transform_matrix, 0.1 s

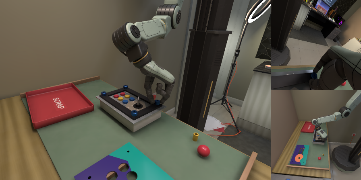R 376 386 893, 0 -1 -100, -98 19 -1, 10, tips 19 36 148, 21 76 150, 8 54 75, -13 52 68. Base. Camera 608 860 1166, -26 -87 -41, -96 27 3
matrix: -0.195 -0.981 0.005 0.376 -0.981 0.195 -0.007 0.386 0.006 -0.006 -1.000 0.893; gripper: 0.010; thumb: 0.019 0.036 0.148; index: 0.021 0.076 0.150; middle: 0.008 0.054 0.075; ring: -0.013 0.052 0.068
base: 0.000 0.000 0.000

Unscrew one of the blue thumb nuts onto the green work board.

matrix: -0.541 -0.841 0.006 0.376 -0.841 0.541 -0.001 0.385 -0.002 -0.006 -1.000 0.893; gripper: 0.012; thumb: 0.020 0.034 0.148; index: 0.021 0.077 0.150
